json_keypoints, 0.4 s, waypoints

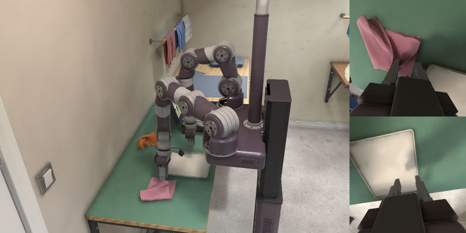R 265 -207 87, -1 -1 -100, 4 -100 1, 41. L 365 20 34, 1 24 -97, 3 -97 -24, 44. Base. Camera -45 1204 1040, 24 -85 -47, -97 -24 -6
{"right": {"points": [266.0, -206.5, 207.5, 263.7, -177.2, 87.2, 265.8, -237.8, 87.7]}, "left": {"points": [364.8, -8.4, 150.1, 366.4, -11.0, 25.9, 364.5, 51.5, 41.3]}, "base": [0.0, 0.0, 0.000]}

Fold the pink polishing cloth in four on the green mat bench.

{"right": {"points": [266.1, -206.5, 207.4, 263.6, -177.3, 87.2, 265.8, -237.9, 87.7]}, "left": {"points": [367.3, 9.1, 192.7, 377.6, -4.0, 69.6, 375.6, 59.6, 79.5]}}
